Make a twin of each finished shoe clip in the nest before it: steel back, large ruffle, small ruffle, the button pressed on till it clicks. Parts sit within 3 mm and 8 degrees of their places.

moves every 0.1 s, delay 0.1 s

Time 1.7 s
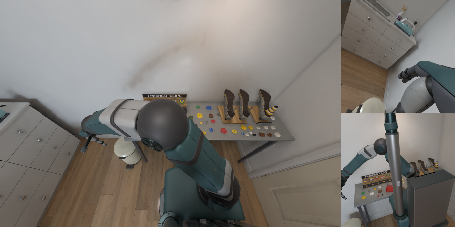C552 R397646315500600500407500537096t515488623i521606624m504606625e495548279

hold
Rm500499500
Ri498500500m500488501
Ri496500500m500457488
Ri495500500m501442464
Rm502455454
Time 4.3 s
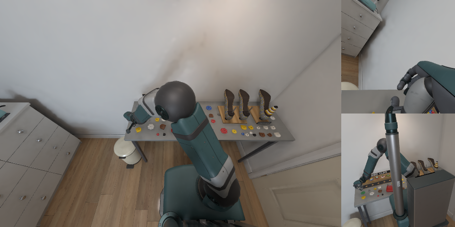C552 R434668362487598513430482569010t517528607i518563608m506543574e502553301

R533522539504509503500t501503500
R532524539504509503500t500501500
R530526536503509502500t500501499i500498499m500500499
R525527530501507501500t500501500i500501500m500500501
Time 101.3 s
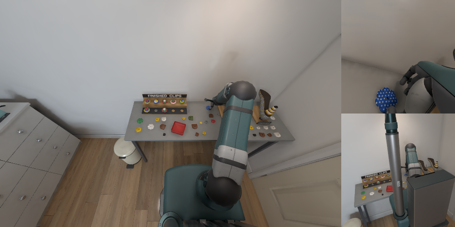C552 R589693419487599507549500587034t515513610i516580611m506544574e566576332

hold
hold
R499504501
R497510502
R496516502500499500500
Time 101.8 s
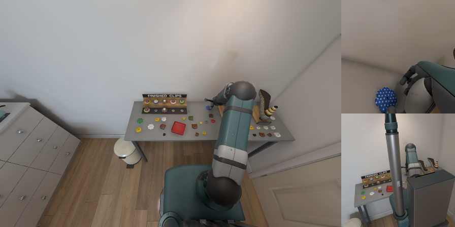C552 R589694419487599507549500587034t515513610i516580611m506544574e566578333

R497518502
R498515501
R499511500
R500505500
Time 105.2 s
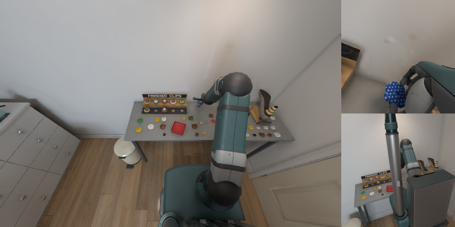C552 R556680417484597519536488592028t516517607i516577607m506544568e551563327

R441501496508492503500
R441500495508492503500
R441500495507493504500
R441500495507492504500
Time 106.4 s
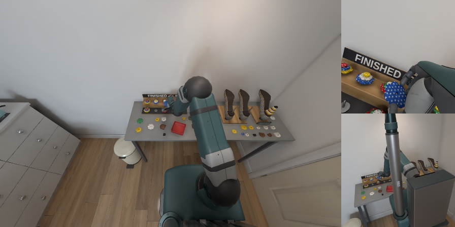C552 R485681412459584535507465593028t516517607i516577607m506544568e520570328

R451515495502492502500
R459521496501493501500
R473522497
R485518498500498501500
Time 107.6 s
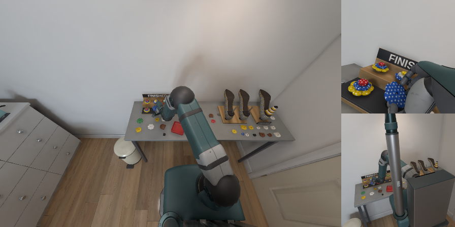C552 R467693410454583533499463593028t516517607i516578607m506544568e510582331

R500506500
R499505501
hold
R500501500
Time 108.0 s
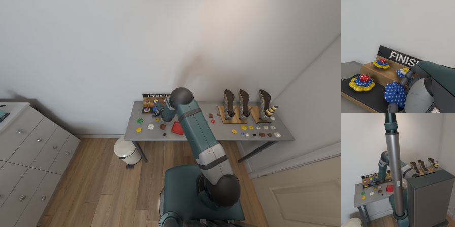C552 R466695410454583533499463593028t516517607i516578607m506544568e510584332

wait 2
Ri500498500
Rt500501500i500499500
Rt500499500i500501500
Rt499497501i499503503
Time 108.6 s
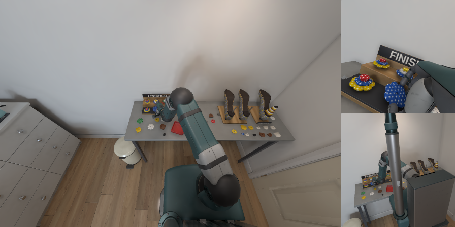C552 R466695410454583533499463593028t516517607i516578608m506544568e510584332

Rt499495503i499504506
Rt499494506i500505508m500500503
Ri500503504m500500504
Rt500498503i500503502m500500505
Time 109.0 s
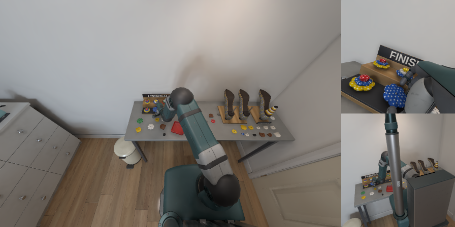C552 R466694411454582533499463593035t515512611i515581614m506544569e510584332

Rt499498502i500503501m500500504
R499502500t498498502
R499501500t499497502i500503501
R499500500t500497502
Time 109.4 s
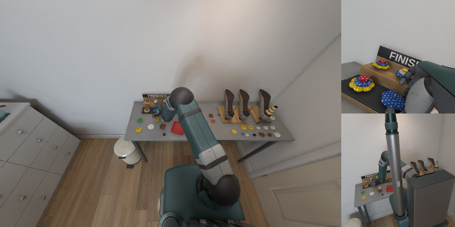C552 R466694410454583533499463593036t515512613i516582615m506544574e510583332

R500499499t500496501i499503500
R502494499
R505488499t500497501i499501500
R515483496500502500500t501500500i500499500
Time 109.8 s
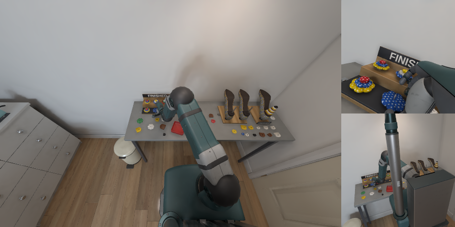C552 R467692410454583533499463593040t515509615i515585615m506544574e511581331

R528481492500504500500t501501499
R541486489500505498500t500502499
R549492487499506496500
R553497486498506494500i500499500
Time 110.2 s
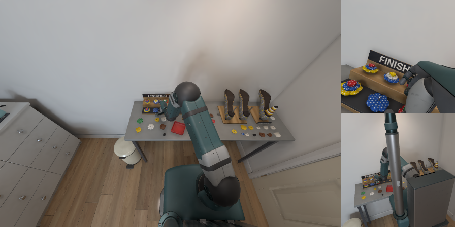C552 R479686407457583535504463593039t515510614i515584615m506544574e518572329

R554498486498505493500
R554500486498505491500
R555500486498505491500
R555500486497505491500
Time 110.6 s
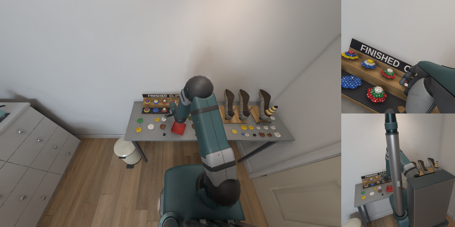C552 R502686400469588536507465593038t515511614i515583616m506544574e527566328

R555500487497505491500
R555500487496505490500
R555500486496505490500
R555500486496505491500
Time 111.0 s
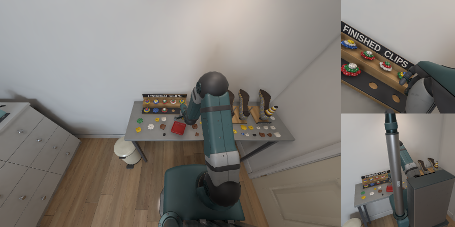C552 R524686395483593533509468594038t515511614i515583616m506544574e538561325

R556500486496506492500
R556500486496507492500
R556500486496507493500
R556500486497507494500
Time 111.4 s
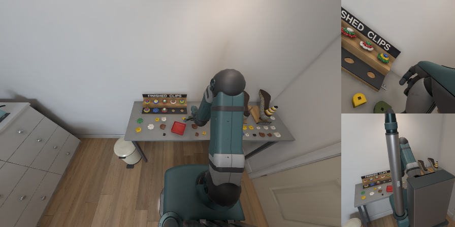C552 R547686389496596529514472595038t515511614i515583616m506544574e548558323

R556502486497508494500
R552505486498509496500
R546509488499509498500
R534511491499507499500
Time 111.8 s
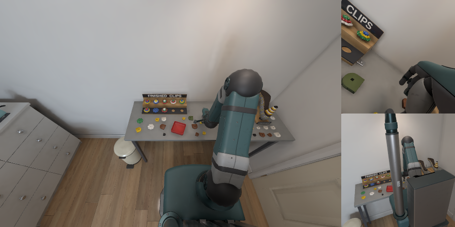C552 R568687383505596526523474594038t515511614i515583616m506544574e558559321

R523511495499505499500
R512507497
hold
hold
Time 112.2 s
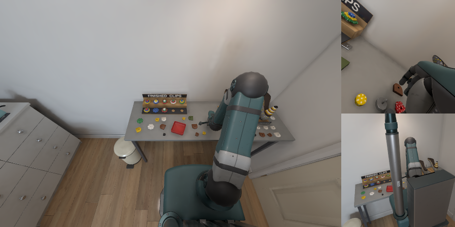C552 R576691381508597524528474592038t515511614i515583616m506544574e562561322

hold
R500502500t500501497i500497495
R499505501t502512492i502488492
R498506501
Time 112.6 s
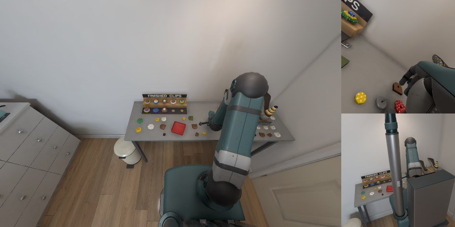C552 R576691381508597524528474592036t515512613i515581613m506544574e562561323

R498506500t502510495i502490496
R498505500t501507498i502489499
R498505501501500500500t501508500i501495500
R499505501i500495500
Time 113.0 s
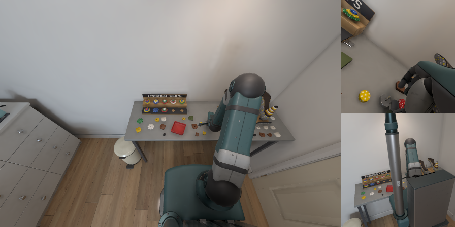C552 R575694381507597525528474592014t517525606i518566608m506544574e562564325

R499506500t500503500i499500500
R499505500t499497499i500497499
R499505501t500499500i500498500
R500505501t500502500
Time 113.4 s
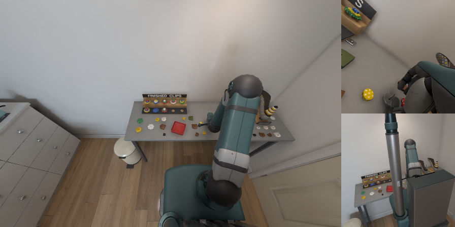C552 R575696381507596525528474592012t517527606i518564607m506544574e562566326

R500506500
R500506499t500501499i500498499
R500505499t501503498i501495498m500500498
R500503500t500500499i500499500m500500501
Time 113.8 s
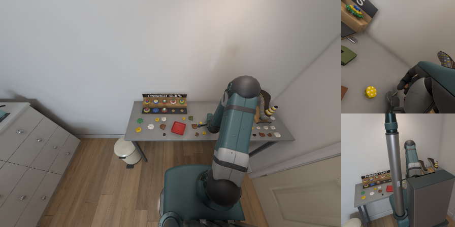C552 R575698381507596525528474592008t517530606i518563607m506544574e563567327

Rt500503499i500498499m500500499
Rt500500501i500502501m500500501
Rm500500501
Rt500503501i500497501
Rt500504501
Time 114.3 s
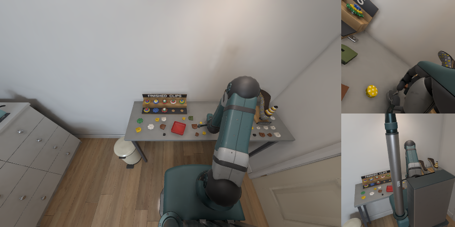C552 R575699381507596525528474592006t518532606i518562607m506544574e563568328

Rt500504500i500495500
Rt500503500i501495500
Rt500502500i501495500
Rt500502500i501495500
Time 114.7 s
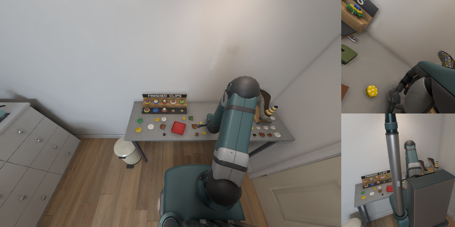C552 R575699381507596525528474592000t518536606i519555608m507543574e563568328

Rt500497500i500499500
Rt500500499i500499499m500500499
Rt500502498i500497498m500500497
Rt500504498i500496498
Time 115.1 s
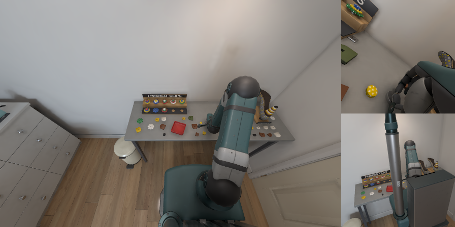C552 R575699381507596525528474592000t518536606i519554607m507544573e563568328

Rm500500497
Rm500500497
Rt501504499i501497499m500500497
Rm500500497
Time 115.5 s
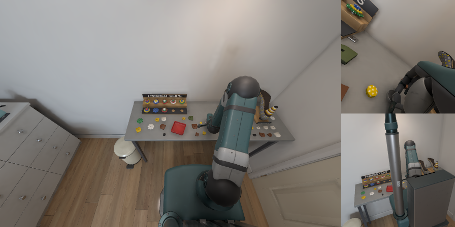C552 R575699381507596525528474592000t518536606i519553607m507544569e563568328

Rt500503499m500500497
Rt500502499i500498499m500500497
R499496500
R498489501500499500500m500501498
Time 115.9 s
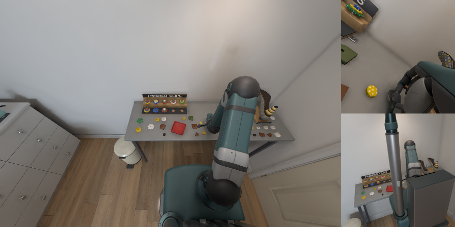C552 R575698381507596525528474592000t518537606i519553608m507544566e563568327

R494479503500498500500m500501500
R488472505500497500500m500500501
R475472511500493500500
R461476518500490500500m500499502
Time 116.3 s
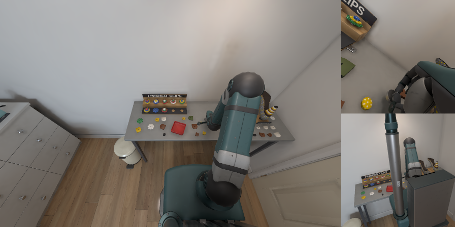C552 R570688384506596526523474594000t518537606i519553607m507544566e558559322

R451485523500488500500
R447493524500488500500
R445498524500488500500
R444500524500488501500i500497499m500501500
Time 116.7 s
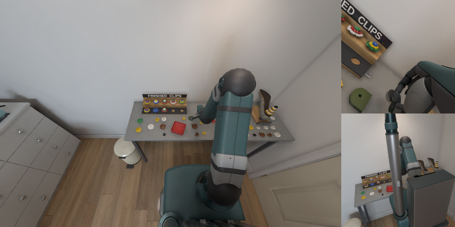C552 R549684393502597526507474596000t518537606i519553607m507543568e547558322

R444500524500488501500t500503499m500501499
R444500524500489500500m500501498
R445501524500489500500t501504498i501496498m500500497
R445504523500490501500t501504498m500500497
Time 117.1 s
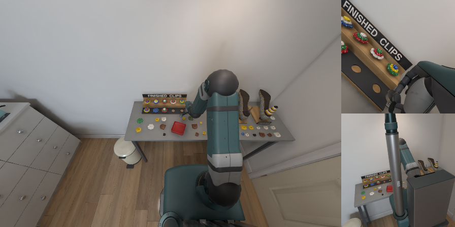C552 R527685403498597526491474596000t517537606i519552608m507544566e537561325

R449508522500491501500t501505498
R456513518500492500500m500501498
R469514513501495500500
R481514507501497501500
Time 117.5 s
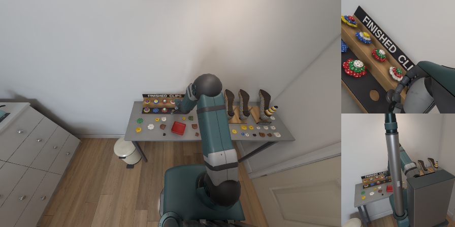C552 R510689411496597525481475595000t518537606i519552608m507545563e529568329

R491508503t500504498
R497503500t500502499i500498499m500499501
Rm500499503
Rm500499504
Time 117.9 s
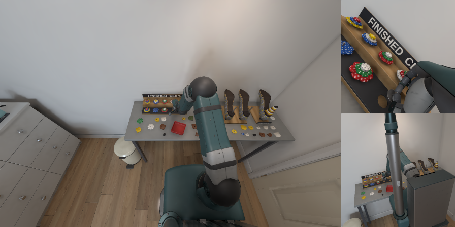C552 R507691412495597526480474595000t518537606i519552608m507544564e528570331

R500501500
R498504499
R497508499500499500500
R498510499
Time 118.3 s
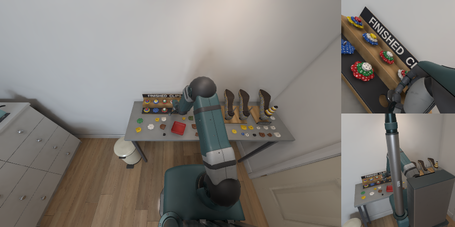C552 R507693411495597526480474594000t518537606i519552608m507544567e528572331

R499509499
R499507499
R499505500
R500503501
